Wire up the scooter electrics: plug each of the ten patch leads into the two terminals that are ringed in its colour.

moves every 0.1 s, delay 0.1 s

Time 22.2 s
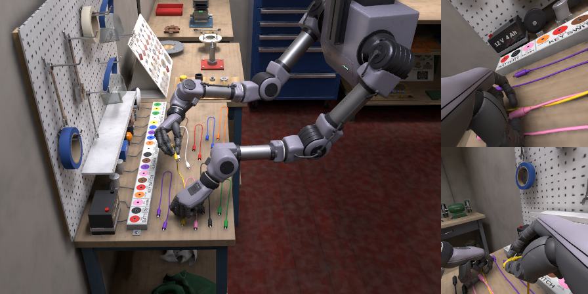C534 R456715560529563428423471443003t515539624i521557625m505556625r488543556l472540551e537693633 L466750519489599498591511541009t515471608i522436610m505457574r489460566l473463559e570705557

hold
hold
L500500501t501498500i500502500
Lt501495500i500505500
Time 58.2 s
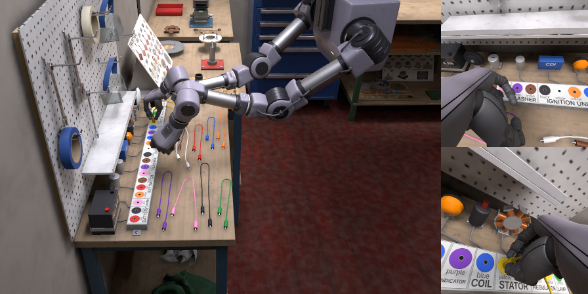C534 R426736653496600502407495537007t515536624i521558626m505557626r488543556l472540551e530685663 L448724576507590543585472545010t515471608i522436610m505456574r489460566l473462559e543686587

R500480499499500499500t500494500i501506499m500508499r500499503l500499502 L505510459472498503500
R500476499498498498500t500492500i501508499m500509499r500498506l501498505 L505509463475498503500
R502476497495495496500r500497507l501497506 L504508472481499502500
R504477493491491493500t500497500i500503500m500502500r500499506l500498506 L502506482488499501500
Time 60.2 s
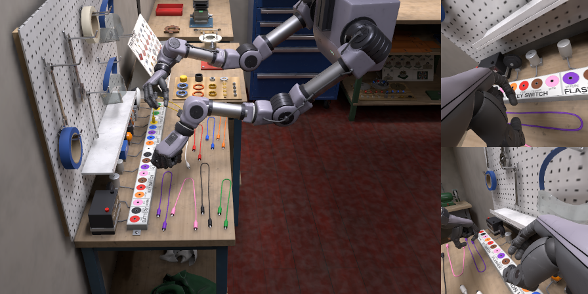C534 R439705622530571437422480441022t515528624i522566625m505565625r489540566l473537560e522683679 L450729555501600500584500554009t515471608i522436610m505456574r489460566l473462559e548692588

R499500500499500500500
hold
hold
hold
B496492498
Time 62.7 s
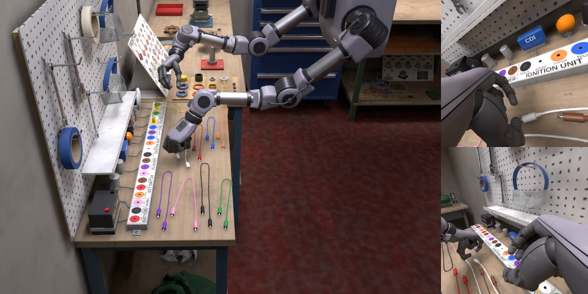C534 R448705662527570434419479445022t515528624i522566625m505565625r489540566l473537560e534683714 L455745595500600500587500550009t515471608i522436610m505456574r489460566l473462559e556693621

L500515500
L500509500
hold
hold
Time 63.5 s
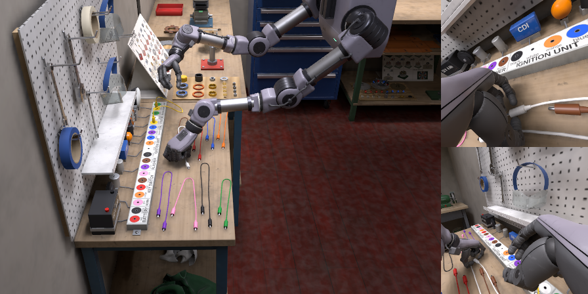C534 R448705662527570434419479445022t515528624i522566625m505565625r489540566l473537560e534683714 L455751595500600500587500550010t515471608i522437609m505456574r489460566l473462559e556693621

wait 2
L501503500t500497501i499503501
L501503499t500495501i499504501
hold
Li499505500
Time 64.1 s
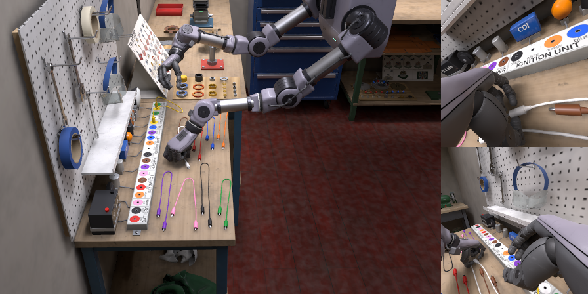C534 R448705662527570434419479445022t515528624i522566625m505565625r489540566l473537560e534683714 L455751594500600500587500550007t515470608i522439610m505456574r489460566l473462559e556693621

Lt500498500i499505500
Lt500498500i500505500
Lt500501500i500501500
L502503500t501497499i500503498m500500499r500500499
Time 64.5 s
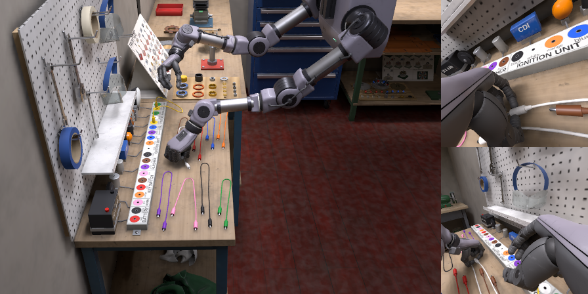C534 R448705662527570434419479445022t515528624i522566625m505565625r489540566l473537560e534683714 L455751594500600500587501550002t515467608i522444610m505456574r489460566l473462559e556693621

L502500500t501494498i500506497m500500497r500500497l500500497
L502496501t501493498i500507497
L500490503502500500500m500500497r500500497
L499486507504500500500m500500497r500500497l500500498
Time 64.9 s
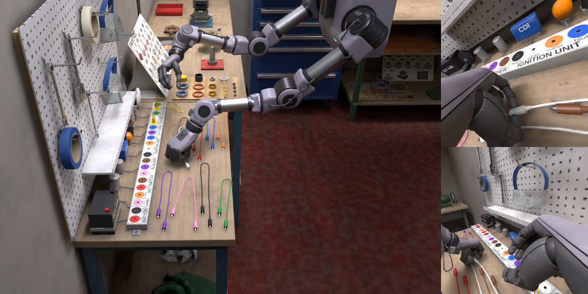C534 R448705662527570434419479445022t515528624i522566625m505565625r489540566l473537560e534683714 L455750595500600500587500550001t515466608i522445609m505456571r489460563l473462557e556693621

L498482516508500499500m500500497l500500498
L498481527513500497500m500500497r500500497l500500498
L497478540519500496500
L496476549524501495500t501493497m500500497r500499497l500499498
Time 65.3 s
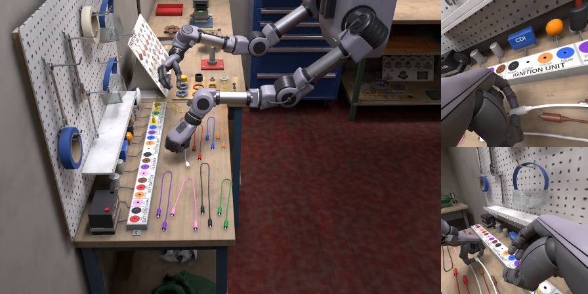C534 R448705662527570434419479445022t515528624i522566625m505565625r489540566l473537560e534683714 L455743603502599514586491549001t515466608i522445609m505456568r489460560l473462554e555693623

L496476553526502495500
L496475554526502495500
L497476555526502495500m500499497r500499498l500499498
L498476553525503495500
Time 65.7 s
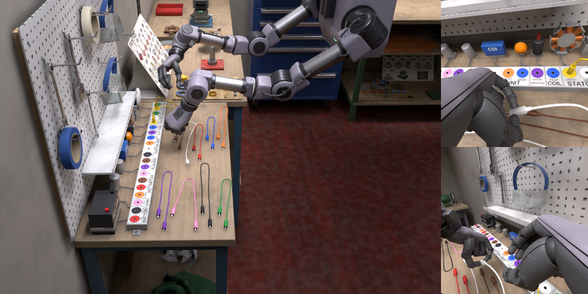C534 R448705662527570434419479445022t515528624i522566625m505565625r489540566l473537560e534683714 L454732626509588547586469541001t515466608i522445609m505456565r488459557l473461553e552688626

L499477551524504495500
L499479545521503495500
L500485534516502496500
L500490522511502498500
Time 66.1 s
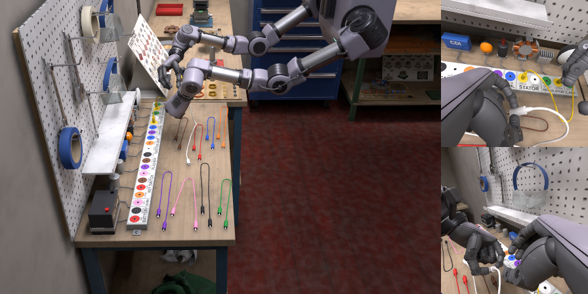C534 R448705662527570434419479445022t515528624i522566625m505565625r489540566l473537560e534683714 L454723647517568571585453525001t515466608i522445609m505455563r488458556l472461551e548683628

L500495511506501499500
hold
hold
hold
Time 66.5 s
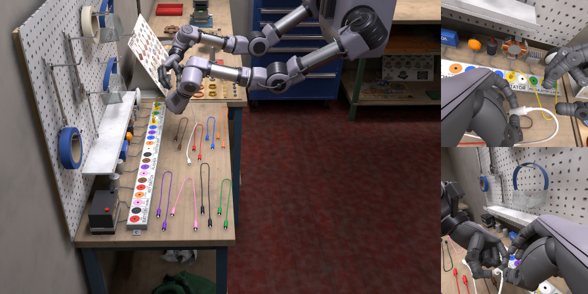C534 R448705662527570434419479445022t515528624i522566625m505565625r489540566l473537560e534683714 L454720651519562576584450520001t515466608i522445609m505455563r488458556l472461551e547681629

hold
hold
R506506496498503503500
R511512492496506506500
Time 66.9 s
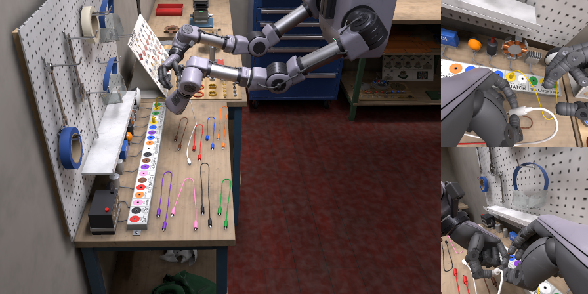C534 R448705662526570434419479445022t515528624i522566625m505565625r489540566l473537560e534683714 L454720651519562576584450520001t515466608i522445609m505455563r488458556l472461551e547681628

R515517488496507506500
R512515487496505505500
R507513488498503503500
R504512489i500499500m500498500
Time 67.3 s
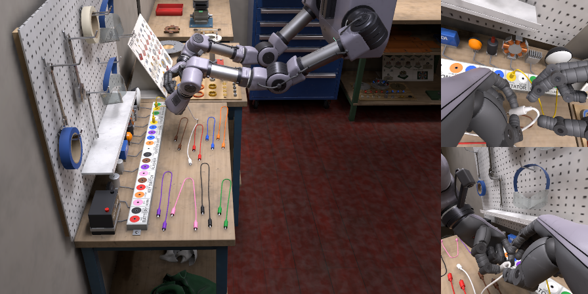C534 R452711657515568429417470453023t515528624i522566625m505565625r489540566l473537560e544693712 L454721651519562576584450520001t514466608i522445609m505455563r488458556l472461551e547681628

R502509492t500504500i500496500m500495500
R501507494
Ri500496500m500495500
R500501499t500504500i500496500m500495500
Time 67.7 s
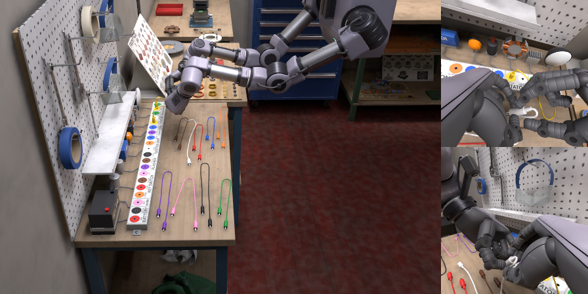C534 R453714654514569429417469454016t515530624i522562625m505561625r489540566l473537560e546695709 L454721651519562576584450520001t514466608i522445609m505455563r488458556l472461551e547681628

Ri500496500m500495500
Rt500504500i500495500m500495500
Rt500505500i500501500m500497500
Rt500505500i500501500m500500499
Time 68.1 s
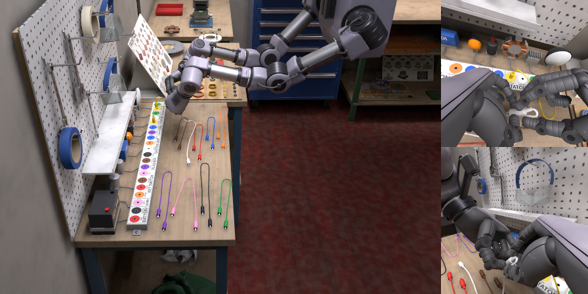C534 R453714654514569429417469454010t515532625i521559626m505556626r489540566l473537560e546695709 L454721651519562576584450520001t514466608i522445609m505455563r488458556l472461551e547681628

Rt500506500
Rt500507500 Lt503494498i499507496r500499500l500499500
Rt500507500
Rt500508499m500500501
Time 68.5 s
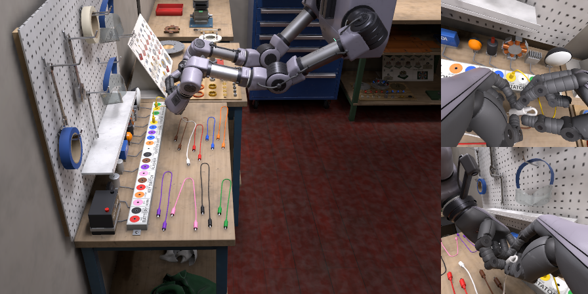C534 R453714654514569429417469454008t514536626i522561626m505557625r489540566l473537560e546695709 L454721651519562576584450520001t515466608i522445609m505455563r488458556l472460551e547681628

Rt501508497i500495499m500497499
R500500499t502514495i499491498m500494498r500501498l500501498
Rt503521492i499487496m500490495r500500497l500500497
Rt504523491i499487495m500490495
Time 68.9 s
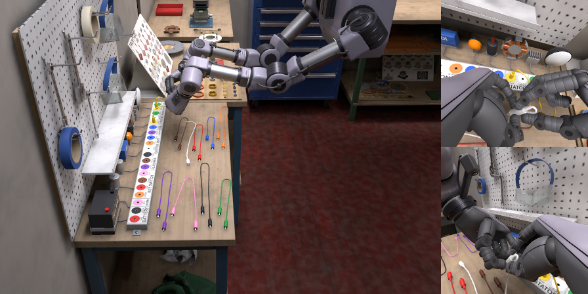C534 R453714654514569429417469454005t513539625i522561626m505556625r489540565l473538559e546695709 L454720651519562576584450520001t515466608i522445609m505455563r488457556l472460551e547681628

Rr500500497l500500498
Rr500500497l500500498
Rl500500498
Rt503515495i499490497m500495498r500500497l500500498
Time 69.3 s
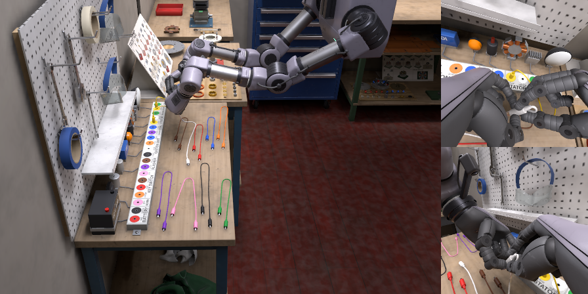C534 R453714654514569429417469454002t513540624i522560626m505554624r489540561l473538556e546695709 L454720651519562576584450520001t515466608i522445609m505455563r488457556l472460551e547681628

Rt503513495i499491497m500496498r500500499
Rt503503498i500496499m500502500r500500502l500500502
Rt502493500i500502500m500508501r500500506l500500504
Rt502490500i500504499m500510501l500500505
Rt501489500m500510501r500500504
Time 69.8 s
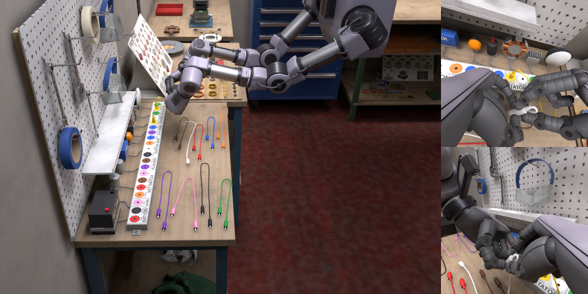C534 R453714654514569429417469454005t514538624i522561626m505556624r489540562l473537556e546695709 L454720651519562576584450520001t515466608i522445609m505455563r488457556l472460551e547681628

Rt500493500i500503500m500505500r500500502
Rt500498500m500501500
hold
hold
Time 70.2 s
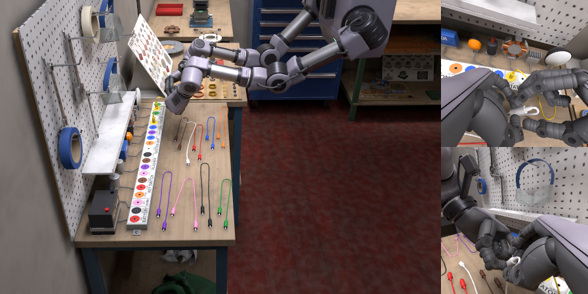C534 R453714654514569429417469454022t515528624i522565625m505565625r489540566l473538559e546695709 L454721651519562576584450520001t515466608i522445609m505455563r488457556l472460551e547681628

R501499500
R501498500t500504500i500496500m500497500
R501499499t500505500i499495500m500495500
Ri499494500m500495500
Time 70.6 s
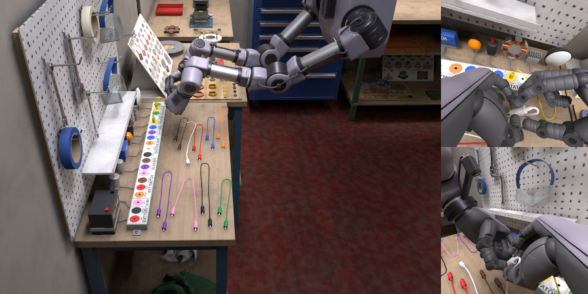C534 R454714654514569429417469454019t515530624i522564626m505564625r489540566l473538559e546695709 L454721651519562576584450520001t515466608i522445609m505455563r488457556l472460551e547681628

Rt500504500i499494500m500495500
Rt500504500i499494500m500495500
Rt500504500i499494500m500500499
Rt500504500i499494499m500501499
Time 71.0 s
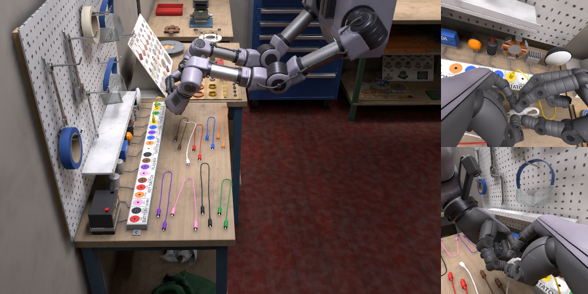C534 R454714653514569429417469454008t515535624i521557626m505559626r489540566l473538559e546695709 L454721651519562576584450520001t515466609i522445609m505455563r488457556l472460551e547681628

Rt500501499i500496499m500498499
Rt501507498i500495498m500494499r500500499l500500499 L500500500
Rt501512495i499493497m500491497r500500497l500500497
Rt501514495
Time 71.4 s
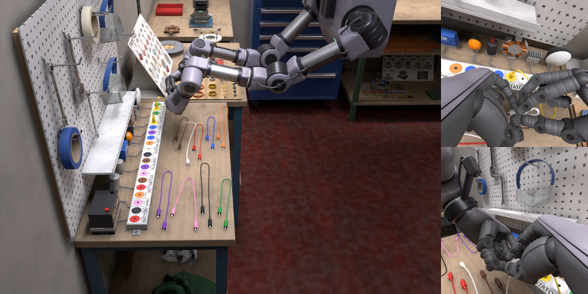C534 R454714653514569429417469454004t515536624i521553625m505559625r489540566l473538559e546695709 L454721651519562576584450520001t515466609i522445609m505455563r488457556l472460551e547681628

Rm500492497r500500497
Rr500500497l500500498
Rt502513496l500500498 Lt501496499i500503499
Ri500495498m500491496r500500497l500500498 L500501499t499500500i500501500
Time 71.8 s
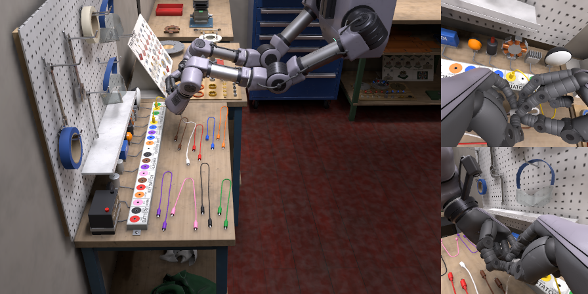C534 R454714653514569429417469454002t515538624i521551625m505558626r489540562l473538556e546695709 L454721651519563576584450520001t516466609i522445609m505455563r488457556l472460551e547681628

Rt502514495r500501497l500500498 Lt500501500i500499500
Rt502515495i500494498m500490496l500501498 L500501499
Rr500501497l500501498 L500501497t500501499i500499499
Rm500489495r500501498l500501498 L500499493i500499499
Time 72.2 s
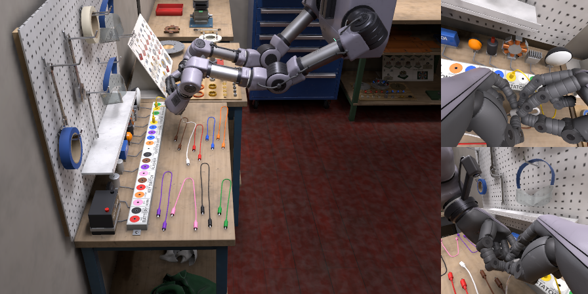C534 R454714653514569429417469454001t515538624i521551624m505558626r488541558l473538554e546695709 L454721651519563576584450520003t515468609i522444610m505455563r488457556l472460551e547681628

Rt501516494 L500498487499500500500t500505500i500495500m500500501
Ri500494498m500488494r500501499l500501499 L499497481498500500500i501493500m500501505r500502505l500501504
Rr500501499 L501498474494500501500t500503500m500502507r500501505l501502505
Rt502517494l500501499 L504501466489501503500t501500500m500502508r500500506l501502506
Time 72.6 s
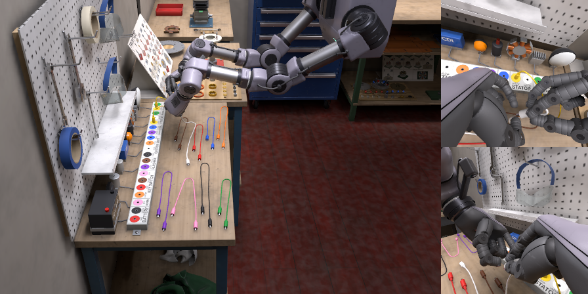C534 R454714654514569429417469454000t515539624i521549624m505558626r488542556l472539552e546695709 L454720645519564574584450521010t515472609i522438609m505456565r488459558l472460553e547682625

Rt502517493m500487494 L508507459484501505500t500499500i500499501m500500506r500501505l500501504
Rt502518493 L510511451479501506500i500499501m500499504r500501505l500501503
Rt502518493i500494497m500488495 L512513448477501506500m500499503
L512514446475502506500
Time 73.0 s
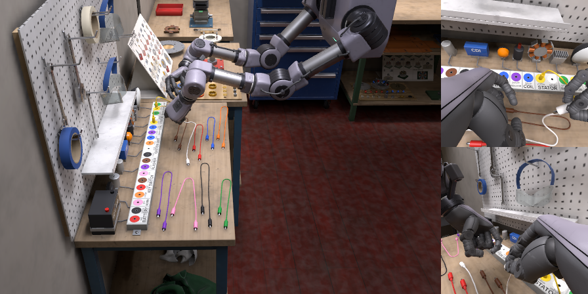C534 R454714654514569429417469454000t516539624i520548624m505558626r488543556l472540551e546695709 L456723629515579559587461529010t515472609i522436610m505457573r489459564l473462558e550686622

L512515446475502507500l500500501
L512517446475502507500
L512517448475501507500
L511516454478501506500
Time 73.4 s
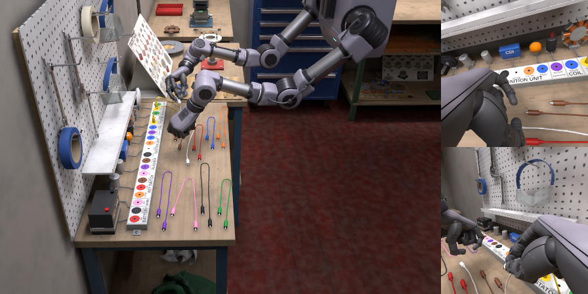C534 R454714653514569429417469454000t515539624i521548624m505559627r488543556l472540551e546695709 L461731603507597524591484538010t515472609i522436610m505456574r489459566l473463559e559696619

L509514462482501504500
L506510474487501503500
L503506485492500502500
L501503494
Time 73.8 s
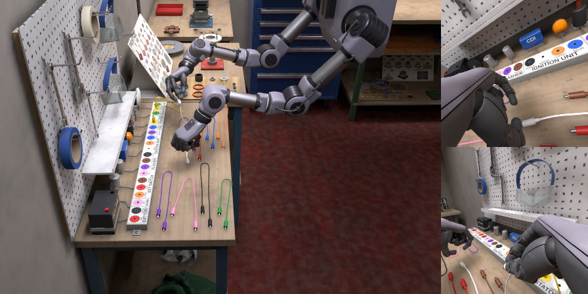C534 R454714653514569429417469454000t515539624i521548624m505559627r488543556l472540551e546695709 L464735588501600503592498538010t515472609i522436610m505456574r489459566l473463560e563700617

hold
hold
hold
L500511501
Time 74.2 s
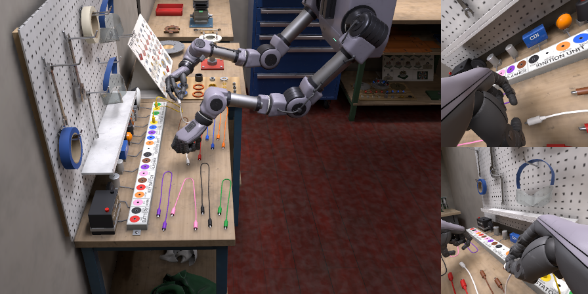C534 R454714653514569429417469454000t515539624i521548624m505559627r488543556l472540551e546695709 L464736587500600500592500539010t515472609i522436610m505456574r489459566l473463560e564700616

L500522501
L501528502
L501526501500500501500
L500522501
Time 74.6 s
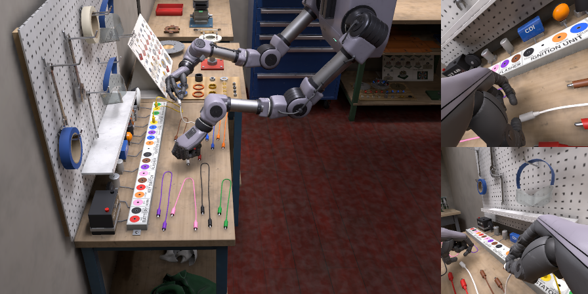C534 R454714653514569429417469454000t515539624i521548624m505559627r488543556l472540551e546695709 L464744587501600500592499539010t515472609i522436610m505456574r489459566l473463560e564701616

L500516500
L500510500
L500506500
hold
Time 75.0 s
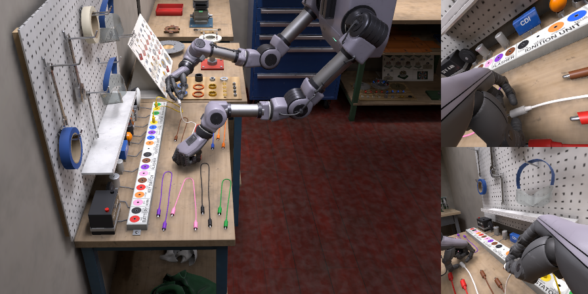C534 R454714653514569429417469454000t515539624i521548624m505559627r488543556l472540551e546695709 L464751587500600500592500539010t515472609i522436610m505456574r489459566l473463560e565702616

L500501500
hold
hold
L500501499t500497500i499504500
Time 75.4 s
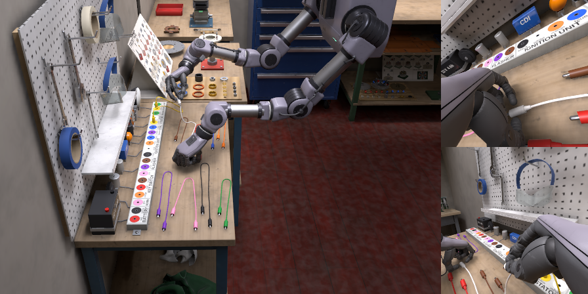C534 R454714653514569429417469454000t515539624i521548624m505559627r488543556l472540551e546695709 L464751587500600500592500539010t515472608i522436610m505456574r489459566l473463560e565702616

Lt500495500i499505500
L501501499
Li499505500
Lt500498500i499505500
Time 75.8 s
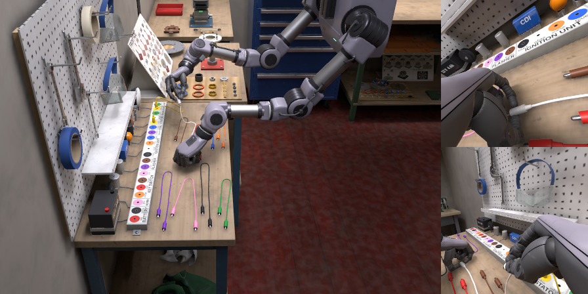C534 R454714653514569429417469454000t515539624i521548624m505559627r488543556l472540551e546695709 L464751587500600500592500539003t515467608i522441610m505456574r489459566l473463560e565702616

R500499502 L500501500t500498500i499505500
R500493509504503499500 Lt500501499i500501499
R499487519508506497500 Lt501498498i500502498m500500498r500500499l500500499
R499480529513509495500 L501498500t501495497i500504496m500500497r500500497l500500497
